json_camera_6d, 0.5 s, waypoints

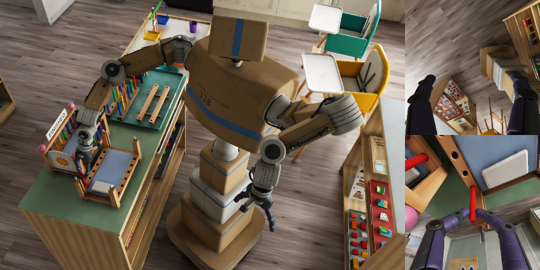R -532 169 1532, -27 79 55, 72 54 -43, 7, tips 0 -12 146, 0 11 146. L 169 257 1139, -3 65 76, -72 -54 43, 126, tips 0 75 146, 0 -74 147. Base. Camera 1439, 4 -65 -76
{"right": {"position": [-0.532, 0.169, 1.532], "rotation": [0.633, -0.279, 0.722, 0.724, 0.542, -0.426], "gripper": 0.007, "thumb": [0.000, -0.012, 0.146], "index": [0.000, 0.011, 0.146]}, "left": {"position": [0.169, 0.257, 1.139], "rotation": [-0.692, 0.533, -0.487, -0.721, -0.542, 0.430], "gripper": 0.126, "thumb": [0.000, 0.075, 0.146], "index": [0.000, -0.074, 0.147]}, "base": [0.000, 0.000, 0.000]}

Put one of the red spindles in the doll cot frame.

{"right": {"position": [-0.532, 0.168, 1.533], "rotation": [0.633, -0.279, 0.722, 0.724, 0.542, -0.426], "gripper": 0.013, "thumb": [0.000, -0.016, 0.146], "index": [0.000, 0.015, 0.146]}, "left": {"position": [0.169, 0.257, 1.139], "rotation": [-0.692, 0.533, -0.488, -0.722, -0.542, 0.431], "gripper": 0.126, "thumb": [0.000, 0.075, 0.146], "index": [0.000, -0.074, 0.147]}, "base": [0.000, 0.000, 0.000]}
